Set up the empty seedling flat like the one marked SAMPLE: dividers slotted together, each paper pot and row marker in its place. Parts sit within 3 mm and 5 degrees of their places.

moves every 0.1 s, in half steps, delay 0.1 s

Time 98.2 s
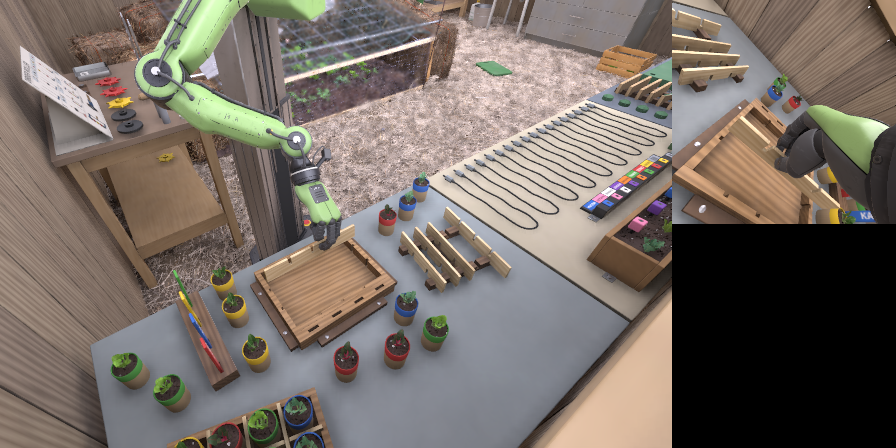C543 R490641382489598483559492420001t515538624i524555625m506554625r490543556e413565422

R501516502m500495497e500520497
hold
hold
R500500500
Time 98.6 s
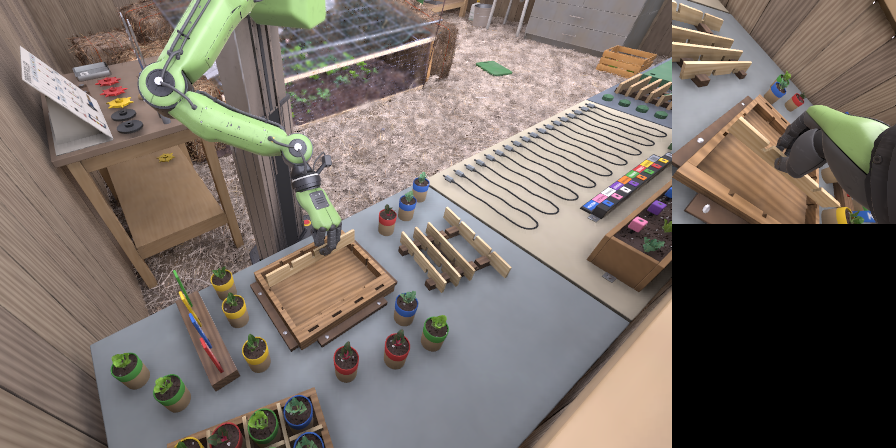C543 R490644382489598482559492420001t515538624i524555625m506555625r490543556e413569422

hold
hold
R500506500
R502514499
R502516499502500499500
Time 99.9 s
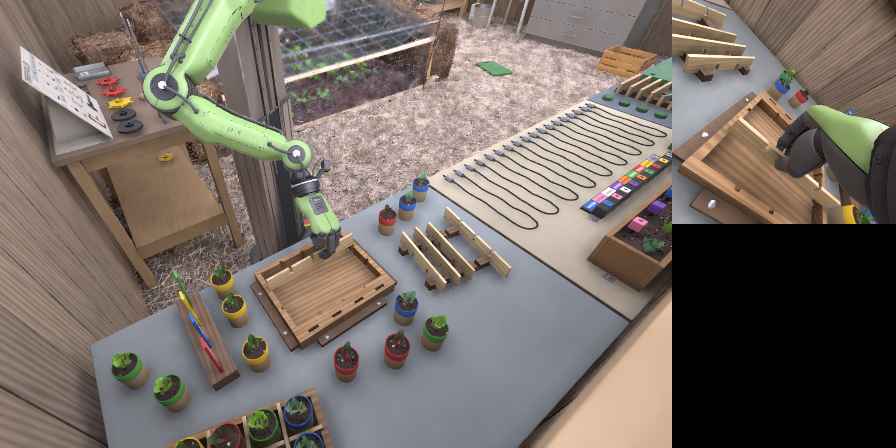C543 R489648382489598484559493420001t515538624i524555625m506555625r490543556e413572424

R500504497
R502504496
R502504496500500500500
R502504499
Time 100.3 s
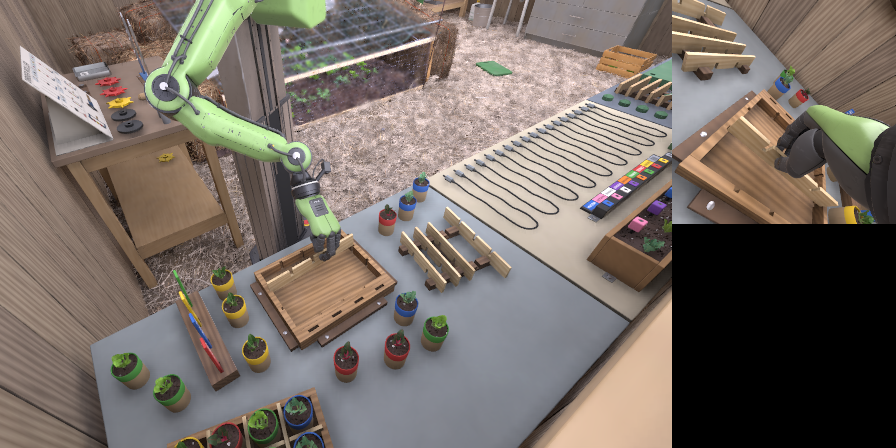C543 R489649381489598484559493420001t516538624i524555625m506555625r490543556e413573425

R502502503500500503500
hold
R503500500
hold
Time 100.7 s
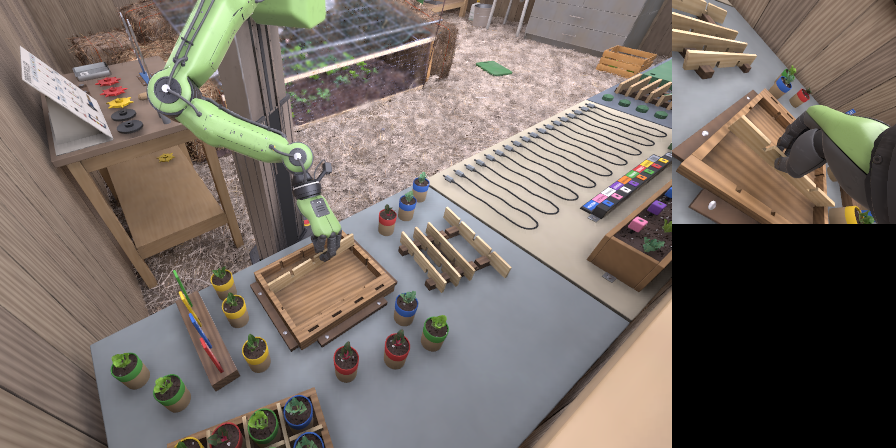C543 R490649382488598484560494420001t516538624i524555625m506555625r490543556e414574425

hold
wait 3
R500496500
R500486500e500488500
R500474500e501476502
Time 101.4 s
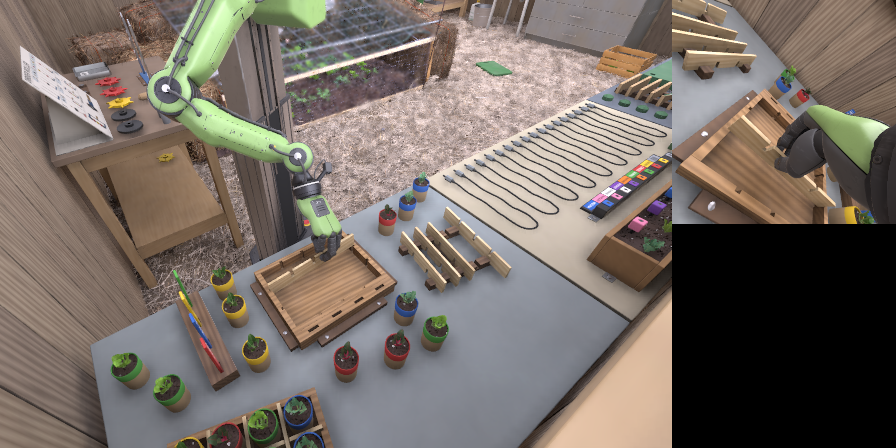C543 R490649381488598484559494420001t516538624i524555625m506555625r490543556e414574425

R501468502e501470502
R501474502e501476502
R500486500
Rt501512496i498493497m500495498
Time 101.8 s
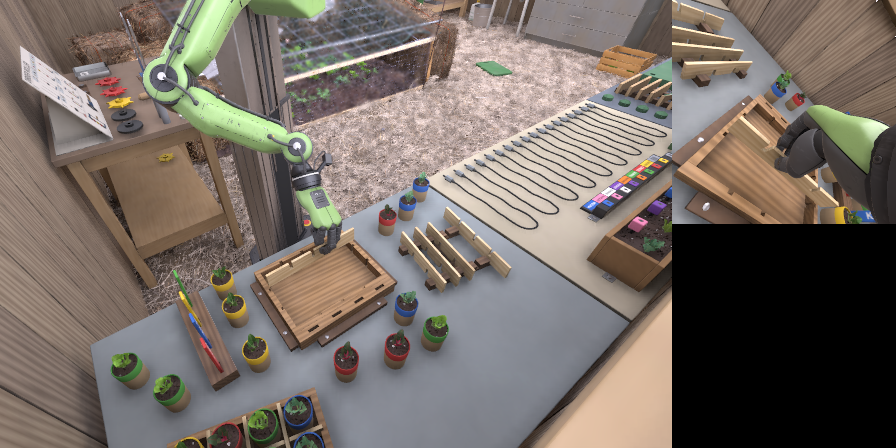C543 R490643382488598484560494420001t516538624i524555625m506555625r490543556e414568426

hold
hold
R500502500500500503500
R503514498499502506500
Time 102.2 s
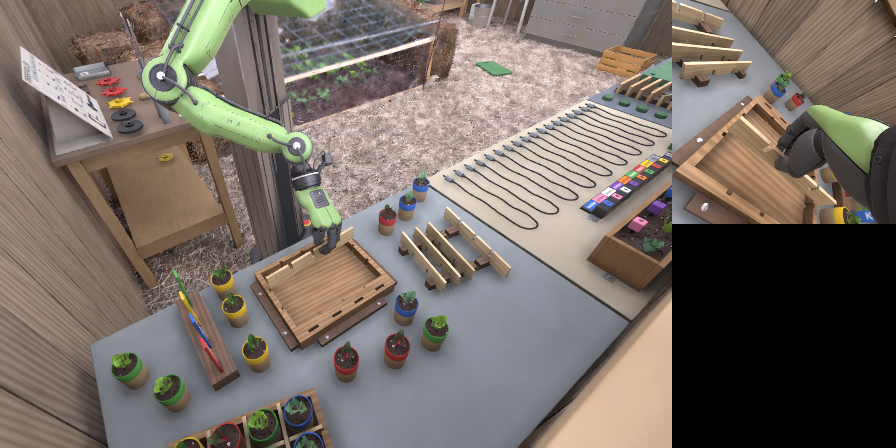C543 R490643381488598484560494420001t515538624i524555625m506555625r490543556e414568425

R505526493500502510500
R505522493
R502512499501500504500
R498506501
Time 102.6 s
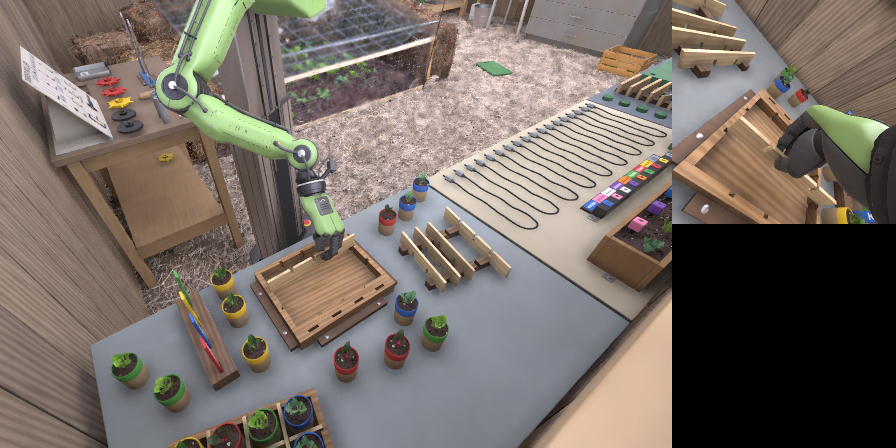C543 R490647380483597484559497419001t515538624i524555625m506555625r490543556e417573428

R497502502
R498500504
R499500506
R501504504
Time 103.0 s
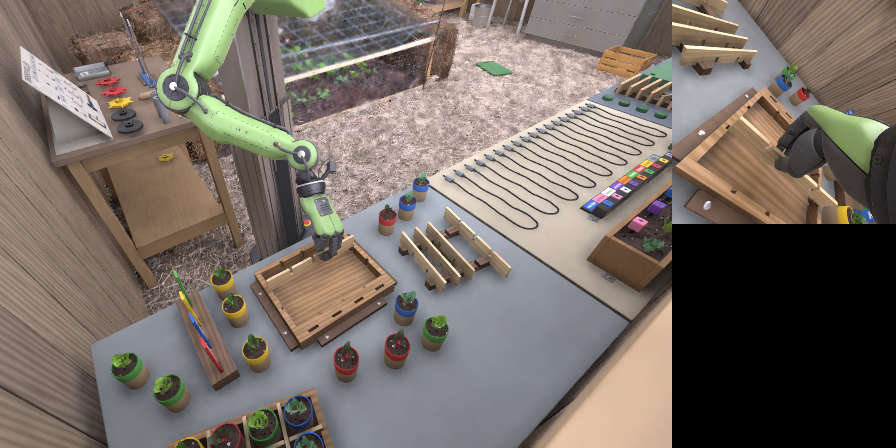C543 R490648381482597484559498419001t515538624i524555625m506555625r490543556e418574429

R502506503501500502500
R504504502
R504502499500500500500
R503502498
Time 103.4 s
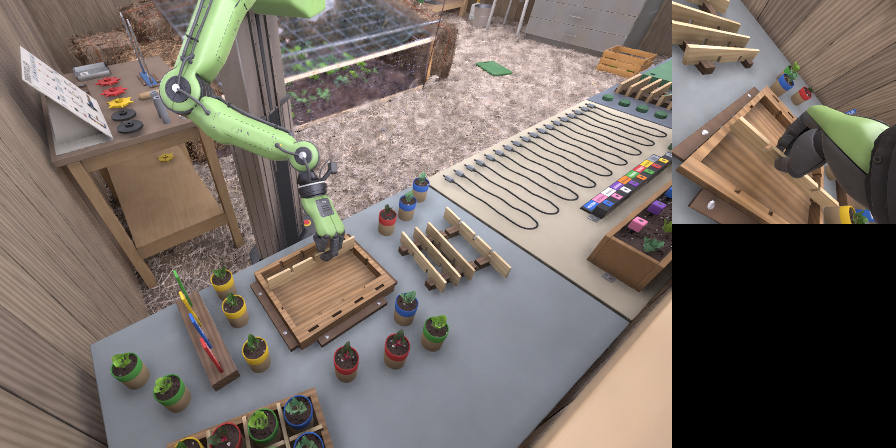C543 R490649381481597485559499419001t515538624i524555625m506555625r490543556e418575430

R502502496
R499502498500500497500
R496500501
R496500501500500497500
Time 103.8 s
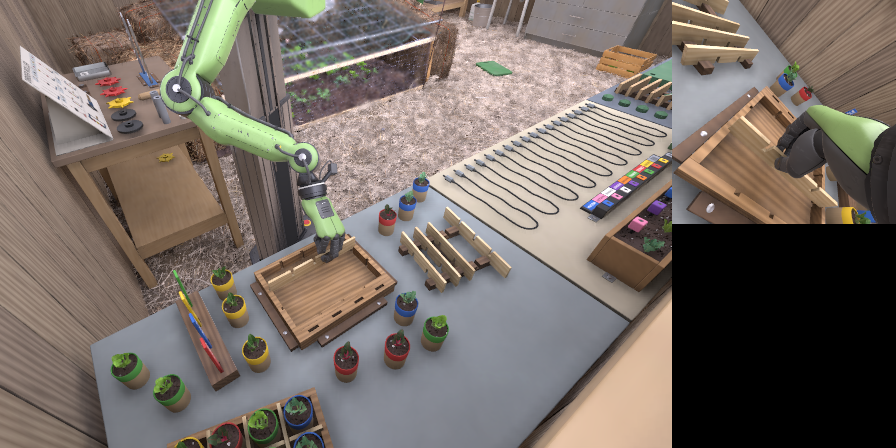C543 R490649381483597485559498419001t515538624i524555625m506555625r490543556e419575430

hold
hold
hold
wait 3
R500504500
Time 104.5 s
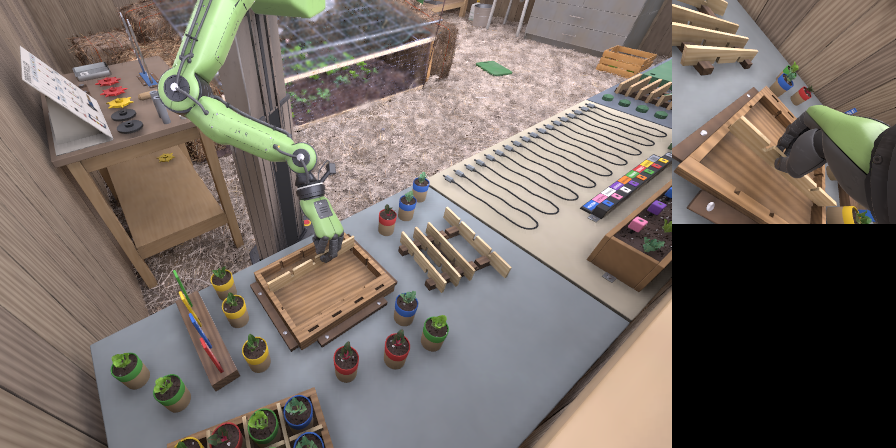C543 R490649381484598485559498419001t515538624i524555625m506555625r490543556e418574430

R500514500e501516502
R501524502e500526500
R500524500e499526498
R499512498
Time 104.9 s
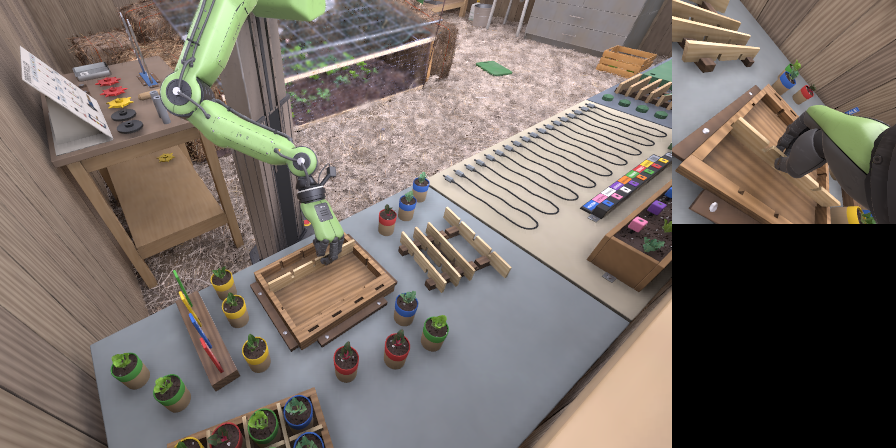C543 R490652381484598485559498419001t515538624i524555625m506555625r490543556e418577430

hold
hold
hold
Rt501510497i499495498m500496498
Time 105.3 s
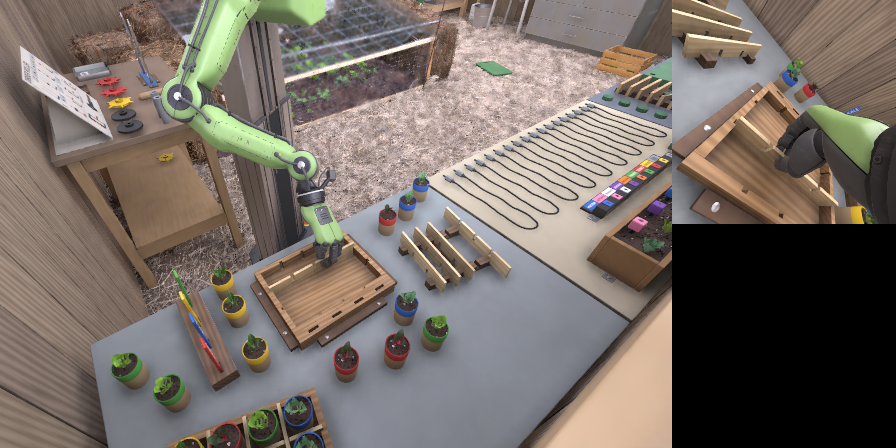C543 R490654381483598485559498419001t515538624i524555625m506555625r490543556e418579430

R500498500t500504499i500498499m500498499
R501492502498500501500t500499500i500501500m500501500
R501484502t500498500i500502500m500502500
R501478504498500504500t500497500i500503500m500503500
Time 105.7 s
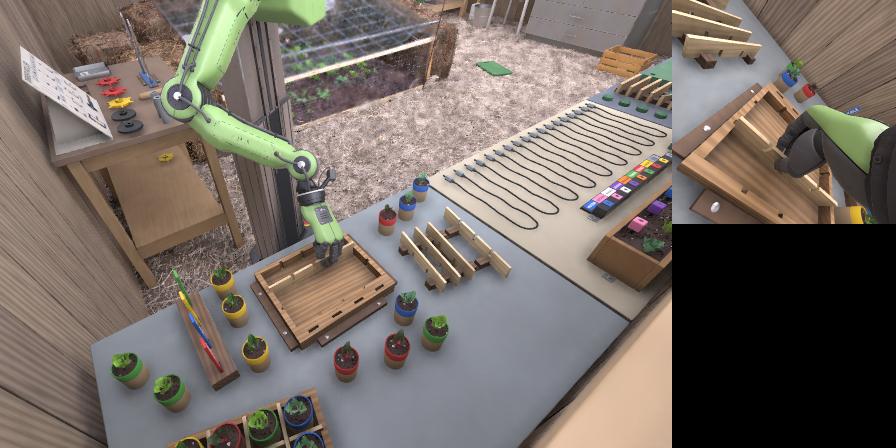C543 R490653381483597485559498419003t515537624i524556625m506556625r490543556e418579429

R500472503497500505500t500496500i500504500m500504500
R501466494494494502500t500491500i500509500m500510500r500498504
R500462484492484499500i500509500r500499505
R498464468488470497500t500494500r500499505
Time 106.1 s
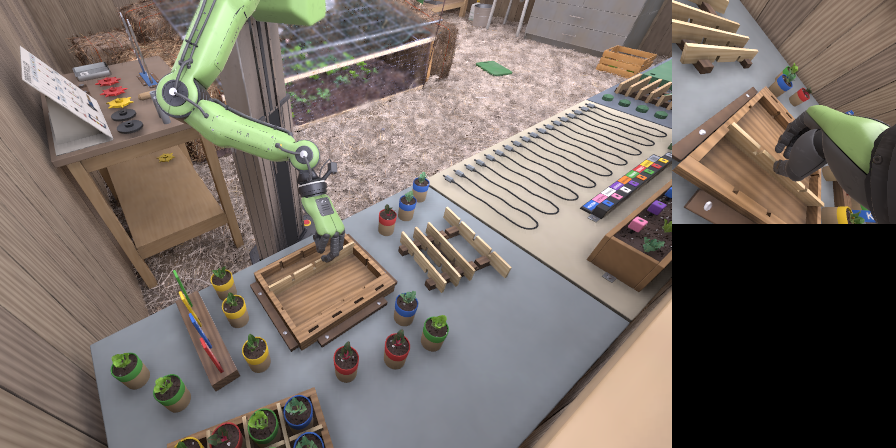C543 R490647381481597482560497420014t515532624i524561625m506561625r490543557e416575427

R494466451489458496500r500499505
R492466445492456499500r500499504
R495468448492460503500r500499504
R497478461495470504500
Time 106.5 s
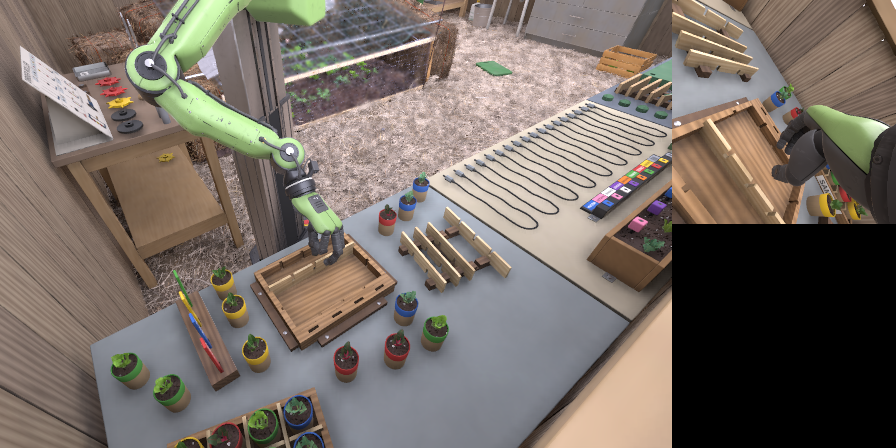C543 R489639371490595470580490440025t515527624i524567625m506567625r490541564e413557414

R497486477498482504500
R498492491
R500498497500498500500
R500500500
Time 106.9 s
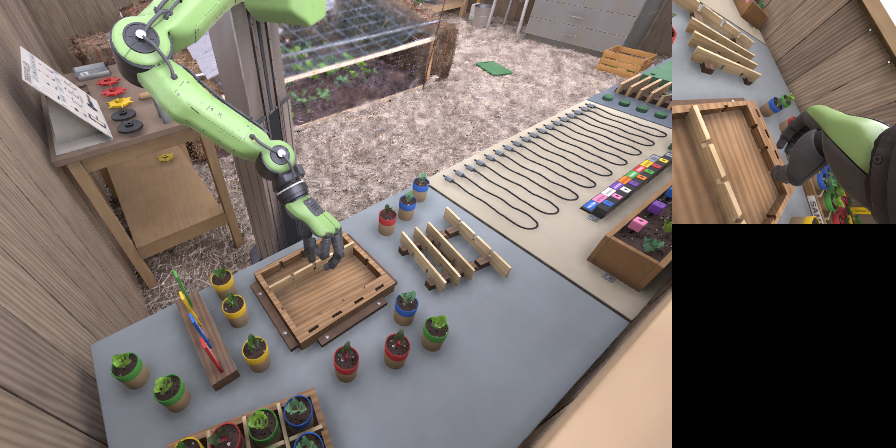C543 R489636365492594467588491454026t515526624i524567625m506567625r490541566e415547407

hold
hold
hold
hold
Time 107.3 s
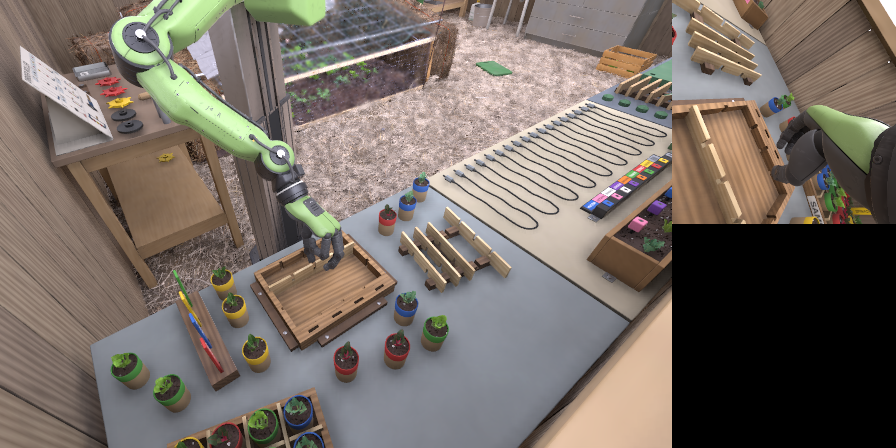C543 R489636365492594467588491454026t515526624i524567625m506567625r490541566e415547407

hold
hold
hold
hold
B500500505
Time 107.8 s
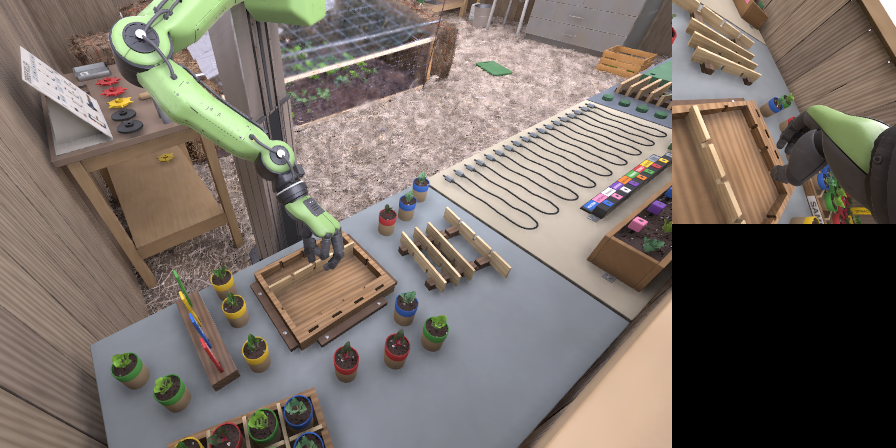C543 R489636365492594467588491454026t515526624i524567625m506567625r490541566e415547407

B500500515
B500500528
R503500500 B500500539
R504500502 B500500548
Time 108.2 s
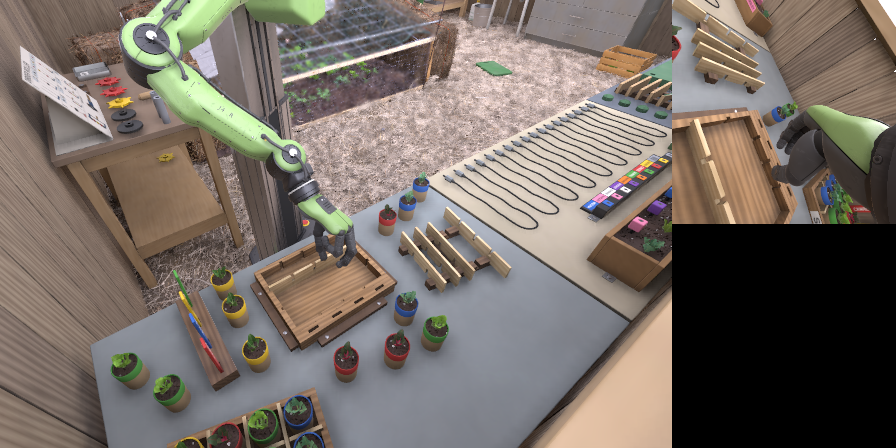C543 R498636367495594466591490459026t515526624i524567625m506567625r490541566e420547406

B500500556
R501498502 B500500563
B500500570
B500500574
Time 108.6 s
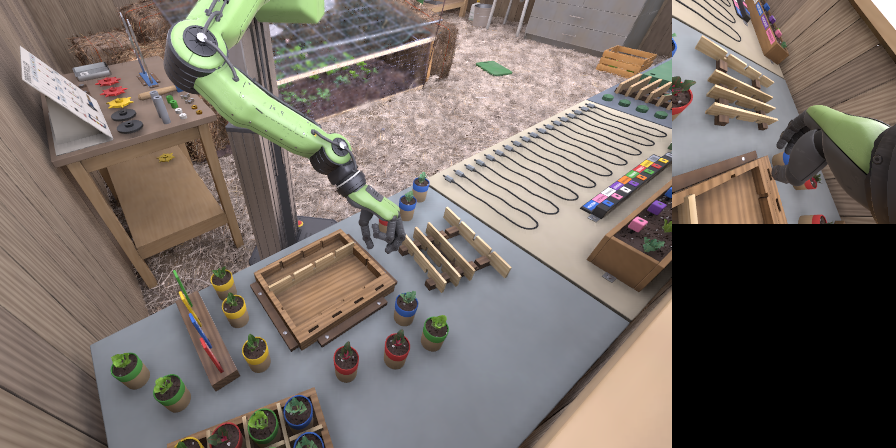C543 R525636377501594466597490476026t515526624i524567625m506567625r490541566e439547401

B500500577
B500500578
R501500502 B500500578
B500500576
